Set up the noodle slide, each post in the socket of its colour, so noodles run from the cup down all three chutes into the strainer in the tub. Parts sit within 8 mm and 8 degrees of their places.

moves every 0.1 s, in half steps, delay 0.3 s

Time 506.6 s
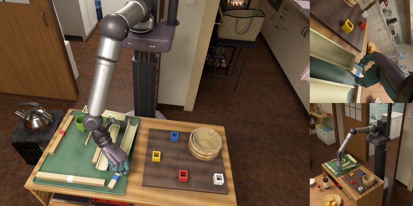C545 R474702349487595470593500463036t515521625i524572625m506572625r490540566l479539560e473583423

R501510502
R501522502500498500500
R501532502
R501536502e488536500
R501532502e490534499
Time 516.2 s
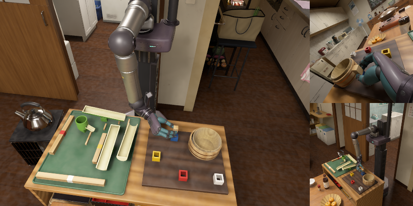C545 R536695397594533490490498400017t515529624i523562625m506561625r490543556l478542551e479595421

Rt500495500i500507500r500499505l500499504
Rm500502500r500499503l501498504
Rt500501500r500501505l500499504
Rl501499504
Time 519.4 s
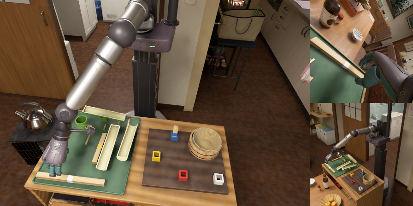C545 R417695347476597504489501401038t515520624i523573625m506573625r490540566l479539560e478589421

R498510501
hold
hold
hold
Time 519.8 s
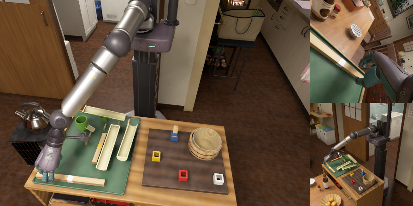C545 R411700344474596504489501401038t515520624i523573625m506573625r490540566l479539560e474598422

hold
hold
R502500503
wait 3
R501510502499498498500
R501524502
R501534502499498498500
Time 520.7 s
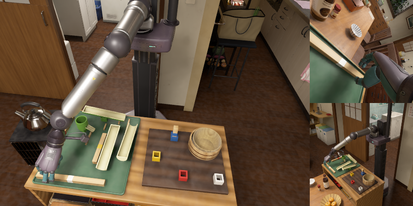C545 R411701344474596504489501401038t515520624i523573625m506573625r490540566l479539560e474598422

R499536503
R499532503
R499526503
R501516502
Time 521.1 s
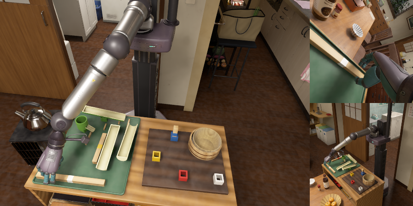C545 R411704344474597503490501401038t515520624i523573625m506573625r490540566l479539560e473601422

hold
hold
hold
Rt500505500i501497501m500495500
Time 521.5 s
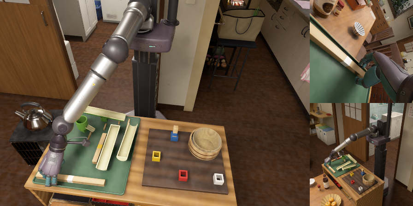C545 R411709344475597503490501401038t515520624i523572625m506573625r490540566l479539560e472605423

hold
Rt500505500i500496500m500495500
Rt500504500i500494500m500495500
Rt500504500i500494500m500495500
Rt500504500i500495500m500495500
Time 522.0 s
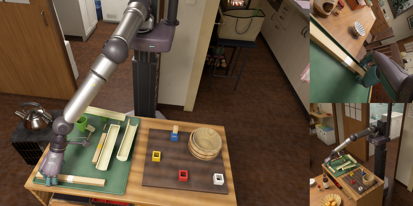C545 R411710344475597503490501401031t515524624i524570626m506570625r490540566l479539560e471606423

Rt500504500i500494500m500495500
Rt500499500i500498500m500495500
Rt500505499i499496499m500497499
Rt501519494i498491497m499493496r500500498l500501498
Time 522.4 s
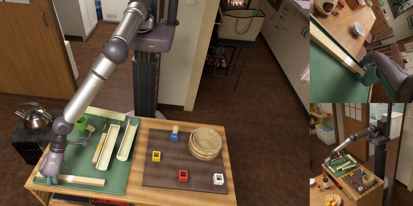C545 R411710344475597503490501400021t515528624i524564626m506564626r490540566l479539560e472606423

Rt503532488i498486495m499488494r500500497l501500497
Rt504534486i498484494m499486493l501500497
R502486503t504533486i497483493m499484493r500500497l501501497
R502464503r500500497l501500497
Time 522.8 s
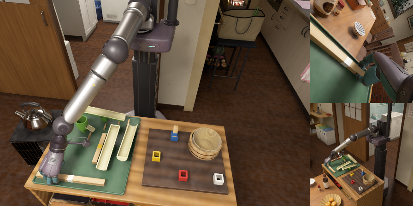C545 R411710344475597503490501401018t515528624i523561626m506561625r490540566l479539559e472606423

R515442502499500498500l500500498
R536426501500500496500i498482493r500500497l500500498
R567422497502502492500
R600422493503504486500r500501497l500501498
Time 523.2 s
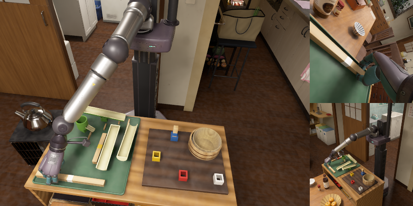C545 R411708344475597503490501400016t515530624i523561626m505561625r490540562l479540555e472604422

R628428492503504479500
R641434490502506470500
R647440492502508463500r499501499l500501499
R648446491503508460500
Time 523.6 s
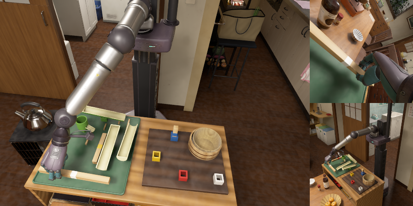C545 R421696343478598504489501401016t515530624i523561626m504561625r491540559l479540553e480591421

R649450492504508457500
R649454492502508456500t503533486r500501499l500501499
R650458494502508456500
R652460493501508454500
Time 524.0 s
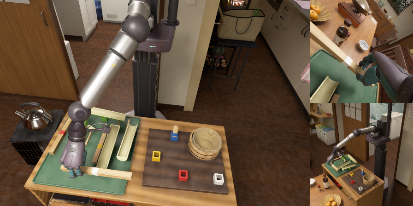C545 R445686341497600505486505401016t515530624i523561626m504561625r490541557l478541552e493580421

R653464495501506454500
R654468496500506455500
R654472496500506455500
R654478499498508456500
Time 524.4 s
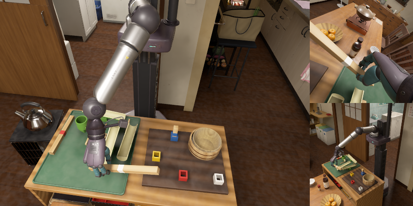C545 R472679340522597506483510402016t515530624i523561626m504561625r490542556l478542551e501573423

R654480499498508456500
R656484502498508456500
R657488504498506456500
R657490504497504454500
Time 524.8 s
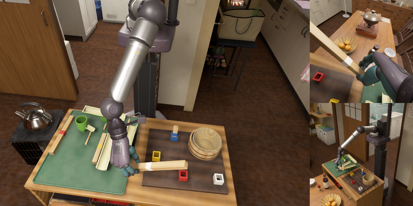C545 R499674339546589505483514403016t515530624i523561626m504561625r490542556l478542551e506569425

R657494504497502454500
R657498504497500454500
R658502506496500457500
R659504507497500462500
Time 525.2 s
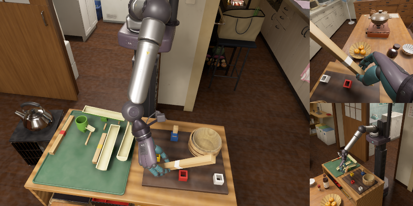C545 R526672338567574501483517403016t515530624i523561626m504561625r490542556l478542551e510568426

R655506508497500469500
R646510506498502475500
R626516505498502482500
R603524505
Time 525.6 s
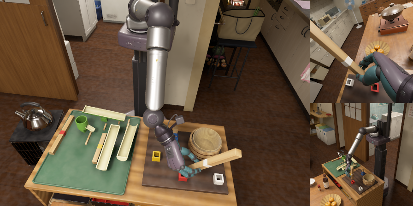C545 R554671339583556500487520403016t515530624i523561626m504561625r490542556l478542551e513574425

R573530506498500494500t502532486r500501500
R544536505
R519532504
R507520503
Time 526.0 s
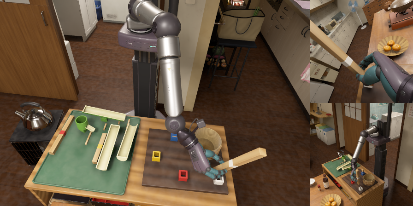C545 R576674339589546500489520403016t515530624i523561626m504561625r490542556l478542551e519582426

hold
hold
hold
hold
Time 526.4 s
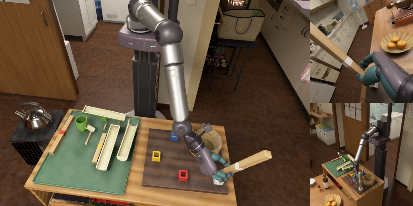C545 R582679340590545500490520403016t514530624i523561626m504561625r490543556l478542551e521589426

hold
R495496503
hold
hold
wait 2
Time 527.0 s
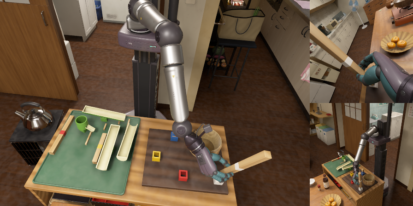C545 R582680340590545500489520403016t514530624i523561626m504561625r490543556l478542551e521589426

R498500501
R498504501499502498500
R498510501498504497500
R498512501
R499510503
R500506500
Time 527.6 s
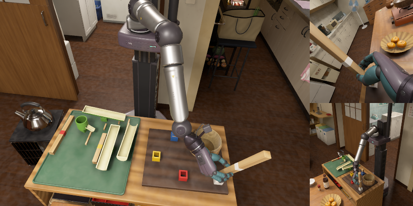C545 R582680339590544499489520403016t514530624i523561626m504561625r490543556l478542551e521589426

R503502498
R504500495497500499500
R503500498495500496500
R499502503491500494500
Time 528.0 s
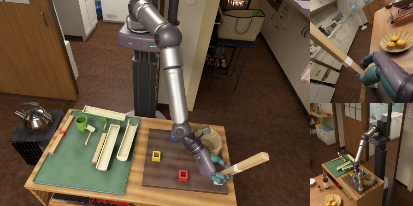C545 R582682339590543498488519403016t514530624i523561626m504561625r490543556l478542551e521592426

R494502509489500490500
R490500511485500488500
R488500515484500486500
R488500515484500486500
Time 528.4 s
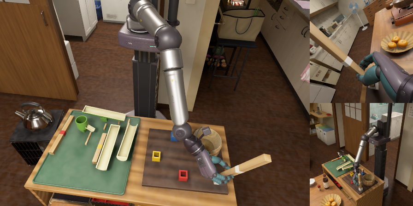C545 R583682338591542497488518402016t514530624i523561626m504561625r490543556l478542551e521594425

R488502515485500488500
R490502514485500488500e494526499
R490504514485500488500e497526502
R490504514486500490500
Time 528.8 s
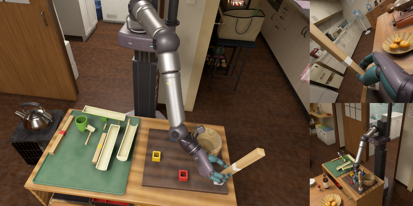C545 R582682340593535494490510401016t514530624i523561626m504561625r490543556l478542551e519596425

R489506512489500490500
R490506511492500491500
R490508511494500494500
R492510510495500496500
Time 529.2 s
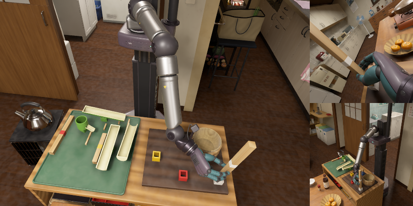C545 R580683342595529491490503401016t514530624i523561626m504561625r490543556l478542551e518600425

R494510506
R498512504
R498512504
R498512504
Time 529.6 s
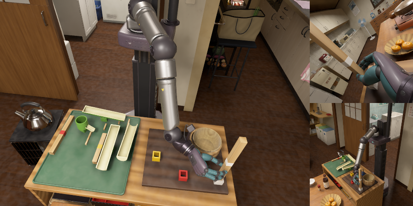C545 R579685343596525490490500401016t514530624i523561626m504561625r490543556l478542551e517603425

R498512504
R499512503
R499512503
hold
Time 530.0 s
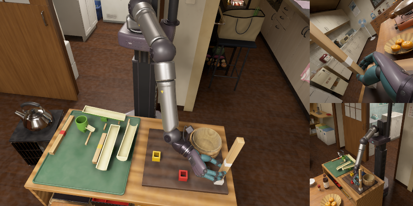C545 R579687343596524490490499401016t514530624i523561626m504561625r490543556l478542551e517606425

hold
hold
Rt502523492i499487495m501488494
Rt500507499i500496499m500496499
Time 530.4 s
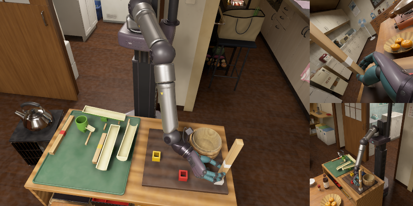C545 R579689344596524490490499401016t514530624i523561626m504561625r490543556l478542551e517608425

Rt500499500i500501500m500501500
Rt500497500i499504500m499504500
Rt500496499i500506500m499506500
Rt501490499i500513499m500512499r500500503l500499501
Rt501493500i501509500m501509500r500499504l501498505
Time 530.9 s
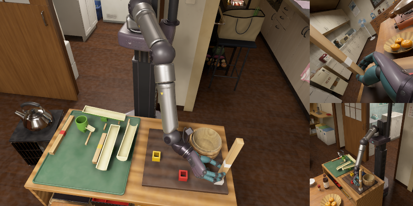C545 R579689344596524490490499401018t514528625i523562626m505562626r490543556l478542551e517608425

Rr500496505l500498504
Rm501501500r500498506l501498506
Rm501500500r500500504
R492496503t500501500r500501503l501499504
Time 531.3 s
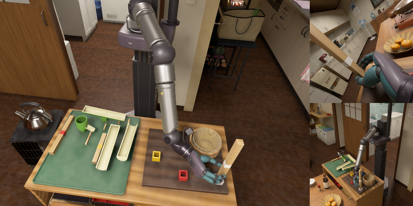C545 R579689344596524490490499401037t514520624i523573625m505573625r490543558l478541552e517608425

R476490503r500500502
R452480507l500500501
R424472511499496503500
R398468518500492507500
